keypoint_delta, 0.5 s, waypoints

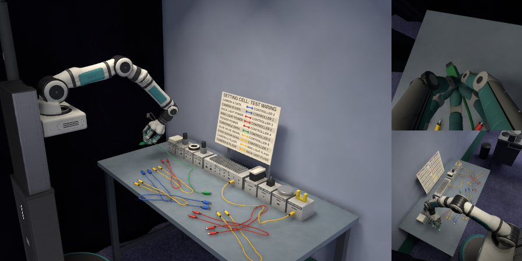R -296 806 2033, -62 79 -2, 79 62 2, 5, tips 0 -10 145, 11 -4 146, 7 7 147, -7 8 147, -11 -4 147. Base. Camera 1748, 0 34 94, 100 0 0

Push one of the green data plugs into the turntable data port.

R515484470505501535497495528t500504498i493503496m494494495r506494495l507503495 B500500500
